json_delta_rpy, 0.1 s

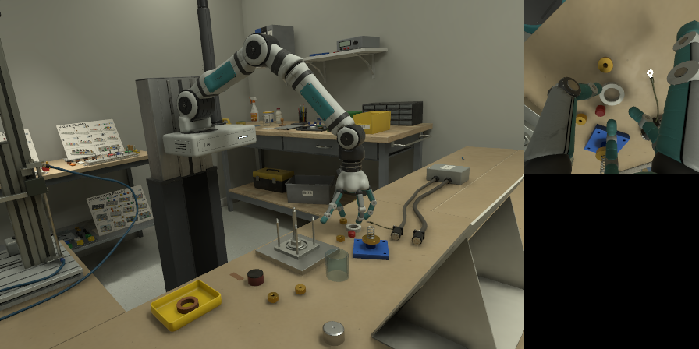R 663 114 51, 1 0 -100, 100 -3 1, 58, tips 0 -37 147, 113 -36 129, 22 30 147, -22 30 146, -111 -36 131. Camera 1165 -801 465, -68 70 -25, 73 68 -8

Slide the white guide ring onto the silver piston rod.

{"arm": {"position": {"x": 0.3, "y": 0.6, "z": -9.7}}}
